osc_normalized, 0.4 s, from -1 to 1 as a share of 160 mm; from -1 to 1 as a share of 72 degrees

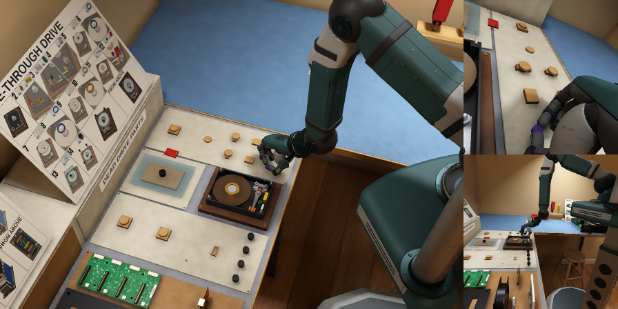R 449 248 -3, -5 21 -98, 97 23 0, 3, tips 18 33 106, 18 58 108, 7 44 74. Base. Camera -340 606 1145, 59 -19 -79, -31 -95 0

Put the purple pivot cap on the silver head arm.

[-0.003, 0.001, 0.036, 0.000, 0.000, 0.000, 1.00, 0.002, 0.006, -0.007, 0.006, -0.005, -0.006, 0.000, 0.000, -0.020, 0.000, 0.000, 0.000]
